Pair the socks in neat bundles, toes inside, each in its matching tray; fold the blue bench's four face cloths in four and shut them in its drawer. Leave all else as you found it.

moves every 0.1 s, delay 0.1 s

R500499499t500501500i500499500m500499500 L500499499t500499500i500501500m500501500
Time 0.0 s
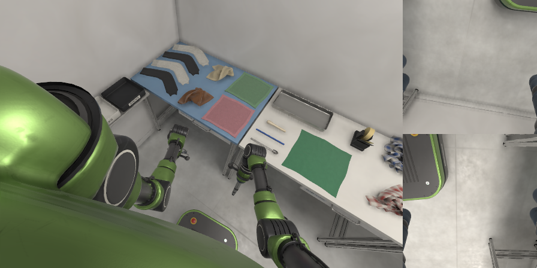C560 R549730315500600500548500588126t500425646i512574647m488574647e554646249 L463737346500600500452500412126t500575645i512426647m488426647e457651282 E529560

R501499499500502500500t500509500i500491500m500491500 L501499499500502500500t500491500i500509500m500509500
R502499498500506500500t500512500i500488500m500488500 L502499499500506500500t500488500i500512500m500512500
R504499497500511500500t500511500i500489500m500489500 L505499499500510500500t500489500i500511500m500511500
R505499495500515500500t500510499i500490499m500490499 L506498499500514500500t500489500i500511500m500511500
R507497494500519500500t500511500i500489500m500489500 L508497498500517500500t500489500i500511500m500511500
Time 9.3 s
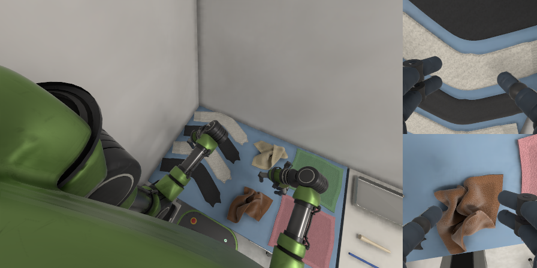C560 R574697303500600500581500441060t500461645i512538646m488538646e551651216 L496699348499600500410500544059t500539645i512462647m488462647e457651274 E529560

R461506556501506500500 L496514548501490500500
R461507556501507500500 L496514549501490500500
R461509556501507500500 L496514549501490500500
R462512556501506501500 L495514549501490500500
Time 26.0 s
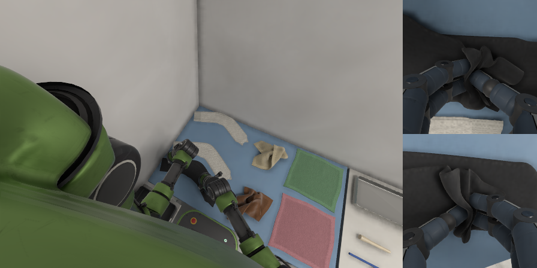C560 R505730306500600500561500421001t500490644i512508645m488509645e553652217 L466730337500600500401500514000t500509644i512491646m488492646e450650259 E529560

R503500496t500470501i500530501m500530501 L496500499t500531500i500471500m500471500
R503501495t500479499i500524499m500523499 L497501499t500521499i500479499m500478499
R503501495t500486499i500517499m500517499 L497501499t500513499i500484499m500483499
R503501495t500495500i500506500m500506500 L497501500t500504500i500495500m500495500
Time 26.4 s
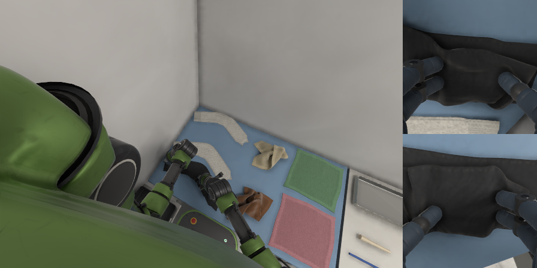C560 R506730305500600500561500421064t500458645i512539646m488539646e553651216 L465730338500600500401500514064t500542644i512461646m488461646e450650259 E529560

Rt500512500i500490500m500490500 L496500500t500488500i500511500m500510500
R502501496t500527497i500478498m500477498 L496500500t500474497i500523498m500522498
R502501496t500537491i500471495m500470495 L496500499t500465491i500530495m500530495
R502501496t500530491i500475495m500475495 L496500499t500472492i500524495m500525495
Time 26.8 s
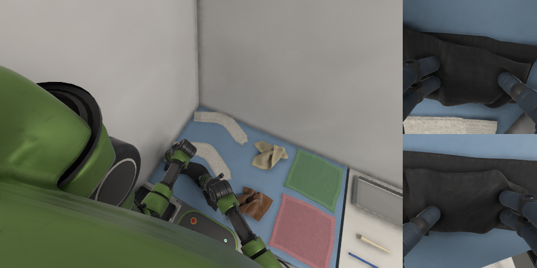C560 R506730304500600500561500421055t500464644i512535645m488536645e554651215 L464730338500600500401501514053t500535644i512464645m488464645e450650258 E529560

R502500497t500516495i500484497m500484497 L496500500t500485496i500516497m500516497
R502499497t500502502i500493501m500494501 Lt500499503i500506501m500506501
R502499496t500494506i500500503m500500503 L497499500t500506505i500500503m500500503
R502500496i500503503m500502503 L497499500t500507505
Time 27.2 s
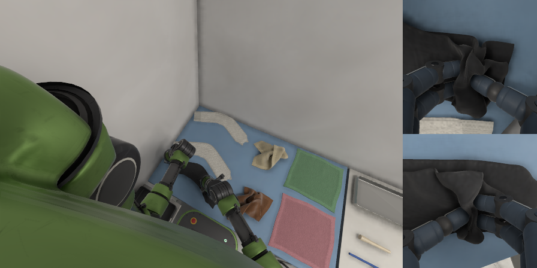C560 R507730303500600500561500421004t500491638i512512642m488512642e554651214 L462730338500600500401500514006t500510638i512486642m488487642e450650258 E529560

R502500496t500495503i500503502m500502502 L496500500i500499502m500499502
R502500496t500497502i500502502m500502502 L496500500t500504503i500499502m500499502
R503500496t500497502 L496500500i500499501m500499501
R503500496t500497502i500502501m500502501 L496500499i500499501m500499501
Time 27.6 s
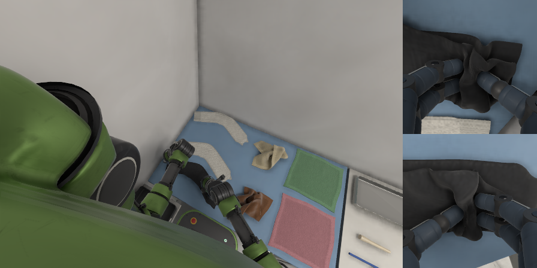C560 R508730302500600500561500421012t500484643i512514645m488514645e555651213 L461730338500600500401500514015t500517643i512484645m488485645e450650258 E529560

Rm500502501 L496501499
R502501497i500502501
Rt500499501 Lt500501500
hold
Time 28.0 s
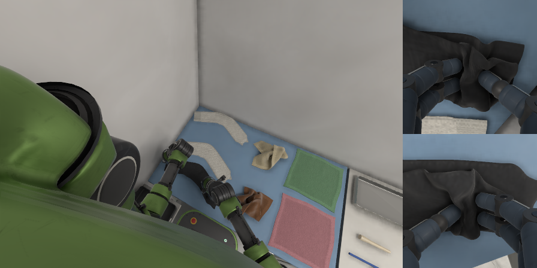C560 R508730301500600501561500421016t500482645i512515646m488515646e555651212 L460730338500600500401500514017t500518645i512483646m488484646e451650257 E529560

hold
R500500499 L500499500
R500498499 L500497500t500501501
R500497499 L500496500
R500497499
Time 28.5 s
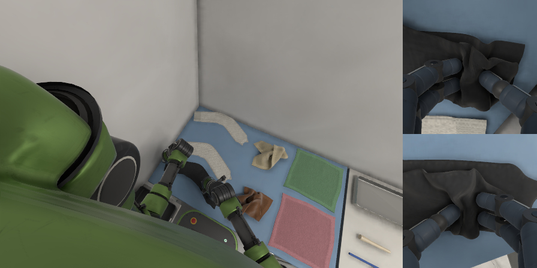C560 R508730301500600500561500421018t500481645i512515646m488515646e555651212 L460729338500600500401500514018t500519645i512483646m488484646e450650257 E529560

R500497499 L500497499
hold
hold
L500499499
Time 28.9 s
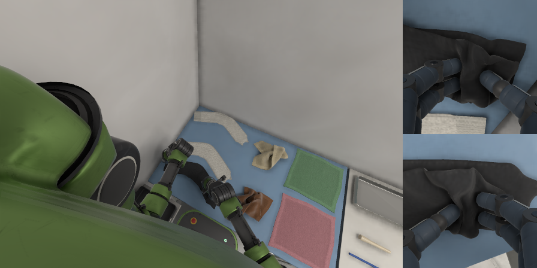C560 R508729301500600500561500421018t500481645i512516646m488516646e556651212 L460729338500600500401500514019t500520645i512483646m488484646e450650257 E529560

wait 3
R500498499 L500499499
R500496500 L500496499
R501493500 L500492498
R503487500t500493500i500510500m500509500 L501487497
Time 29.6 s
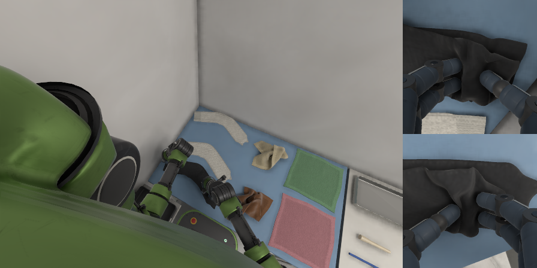C560 R508728301500600500561500421018t500481645i512516646m488516646e556651211 L460728338500600500401500514019t500520645i512483646m488484646e450650257 E529560

R504482500t500484500i500518500m500518500 L501481495t500503500i500495500m500495500
R505475500t500482500i500520500m500520500 L501475494t500511500i500487500m500486500
R506471500 L502471493t500518500i500480500m500480500
R506467501i500507500m500507500 L502467492
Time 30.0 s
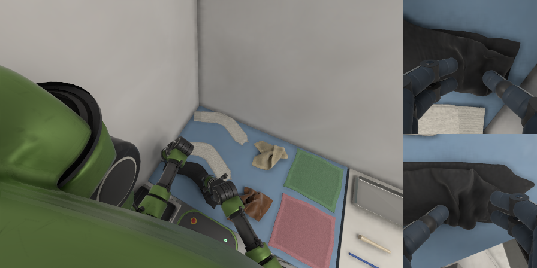C560 R510722301500600500561500420050t500466646i512532646m488533646e556651210 L460722337500600500401500514032t500526646i512476646m488477646e450650255 E529560

R507467501 L502467492i500490500m500490500
R505475501 L501475494
hold
hold
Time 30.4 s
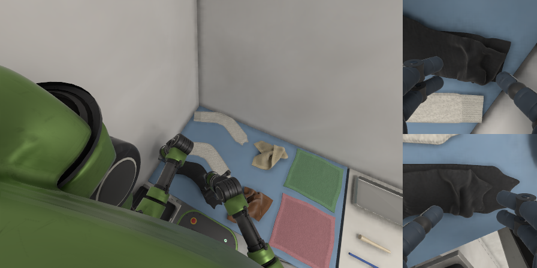C560 R512712302500600500561500420058t500462645i512537646m488537646e557651209 L461712335500600500401500514057t500538645i512463646m488464646e448649252 E529560

hold
hold
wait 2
R516494496500498500500 L512499491500505500500t500495500i500505500m500505500
R533488493500496500500 L525499483500510500500
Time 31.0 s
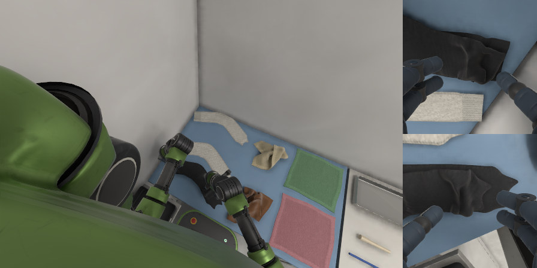C560 R512712302500600500561500421058t500462645i512537646m488537646e556651209 L461712335500600500401500514057t500538645i512463646m488463646e448649252 E529560

R547484491500494500500 L534500476500514500500t500495500m500505500
R550483490500493500500 L537500473500515500500t500499500i500501500m500501500
R550484490500493500500 L537501473500516500500t500493498i500505499m500505499
R549486492500493500500 L536501473500516499500t500498500i500503500m500502500
